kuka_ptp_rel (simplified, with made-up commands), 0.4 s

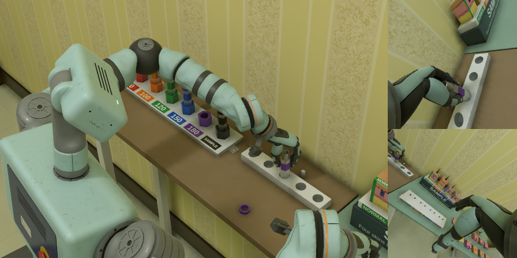R joints 129 134 -83 118 139 -107 47, 317 -472 329, 0 0 -100, 100 0 0, 81, tips 13 -10 103, 18 89 104, 3 90 105. L joints 99 34 -87 87 79 -65 82, 575 -32 71, 0 0 -100, -92 38 0, 16, tips 12 -24 105, 21 -54 106, 5 -52 105. Torso joints 224. Base. Camera -212 -875 1237, 39 63 -67, 82 -57 -5

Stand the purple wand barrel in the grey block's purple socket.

L: PTP_REL {A1 -0.64, A2 -0.37, A3 -0.18, A4 -0.39, A5 -0.86, A6 0.45, A7 0.05}
L: GRIP(0.9)
L: SET_thumb({thumb_x 1.4, thumb_y -2.3, thumb_z -2.1})
L: SET_index({index_x -1.5, index_y 3.4, index_z -2.2})
L: SET_middle({middle_x 0.0, middle_y 2.1, middle_z -1.1})
